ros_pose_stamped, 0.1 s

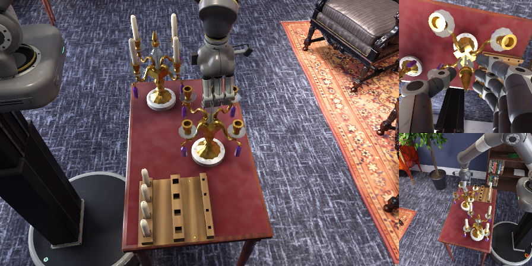R 584 -70 302, 0 0 -100, 4 -100 0, 33, tips 0 -30 176, 30 27 178, 0 27 178, -30 26 178. Base. Camera 421 -699 917, 12 62 -78, 98 -17 2
pose: {position: {x: 0.5840, y: -0.0695, z: 0.3018}, orientation: {x: -1.000, y: -0.018, z: -0.001, w: 0.000}}
gripper: {position: 0.0335}
thumb: {thumb_x: 0.0000, thumb_y: -0.0296, thumb_z: 0.1759}
index: {index_x: 0.0303, index_y: 0.0269, index_z: 0.1780}
middle: {middle_x: 0.0000, middle_y: 0.0272, middle_z: 0.1783}
ring: {ring_x: -0.0303, ring_y: 0.0264, ring_z: 0.1781}
base: {forward: 0.0000, left: 0.0000, turn_left: 0.000}

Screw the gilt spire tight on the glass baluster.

pose: {position: {x: 0.5831, y: -0.0696, z: 0.3017}, orientation: {x: -0.971, y: -0.238, z: -0.001, w: 0.000}}
gripper: {position: 0.0336}
thumb: {thumb_x: 0.0000, thumb_y: -0.0295, thumb_z: 0.1758}
index: {index_x: 0.0303, index_y: 0.0264, index_z: 0.1782}
middle: {middle_x: 0.0000, middle_y: 0.0269, middle_z: 0.1782}
ring: {ring_x: -0.0303, ring_y: 0.0267, ring_z: 0.1782}
base: {forward: 0.0002, left: 0.0000, turn_left: 0.000}
